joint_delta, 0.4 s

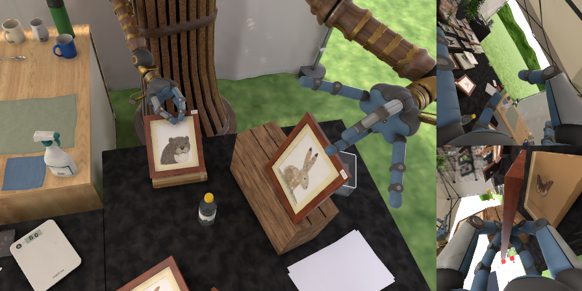R joints 2 -48 -2 110 -32 13 -100, 394 -197 169, 95 11 -29, -27 76 -59, 16, tips 0 -21 174, 15 2 169, -1 14 169, -20 -6 174. L joints -26 82 97 52 -9 -110 88, 906 -52 631, 9 -99 -11, 21 -9 97, 60, tips 0 40 178, 146 0 158, 0 -40 179, -146 0 158. Torso joints 490. Camera 1116 -469 1154, -47 30 -83, 44 89 7

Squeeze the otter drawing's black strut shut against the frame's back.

R524531528372485716429485t503509495i481484485m491481484r514521490 L500500500500500500500501i500500500m500499499r500500500
